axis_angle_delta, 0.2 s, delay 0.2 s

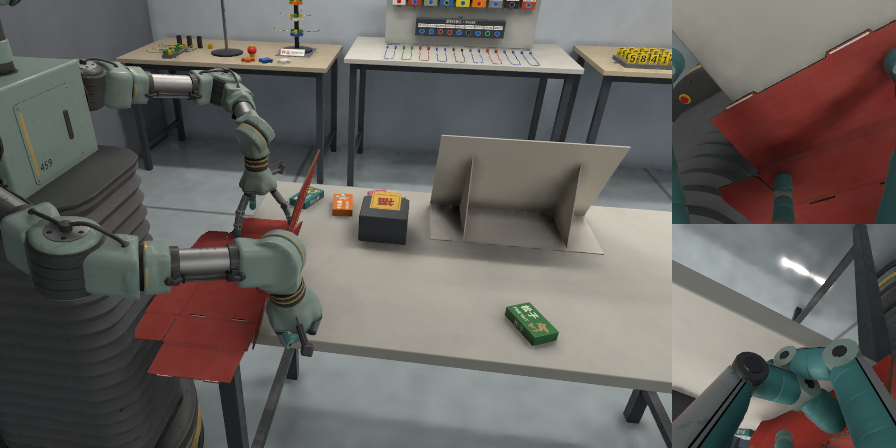R 652 -191 815, 9 33 -94, -99 8 -7, 91, tips 0 31 93, -14 -8 111, -98 56 127. L 440 257 795, 0 0 -100, 100 1 0, 142, tips 0 82 146, 71 -41 146, -71 -41 146. Base. Camera 808 -880 1469, -12 86 -50, 99 15 1

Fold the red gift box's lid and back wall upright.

right position: -2.7 1.4 2.2; rotation: -0.68 0.13 0.72 9.8; gripper: 9.2; thumb: 0.0 -0.3 0.8; index: -0.4 -0.3 -1.2; middle: -0.3 0.2 -0.3
left position: -0.2 0.0 -2.0; rotation: 0.04 1.00 0.00 1.8; thumb: 0.0 0.1 0.0; index: 0.0 0.0 0.0; middle: 0.0 0.0 0.0
base: 0.0 0.0 0.0
